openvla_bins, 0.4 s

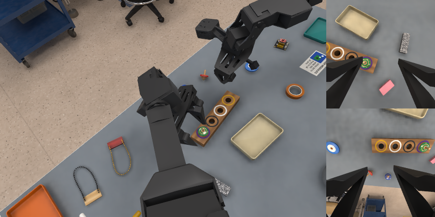R 177 -96 689, -3 44 90, -57 73 -37, 48. L 88 63 645, 56 61 56, -40 79 -46, 66. Camera 1541, -14 -53 -84

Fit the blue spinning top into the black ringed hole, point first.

74 137 184 146 103 137 186 102 158 82 129 127 126 255
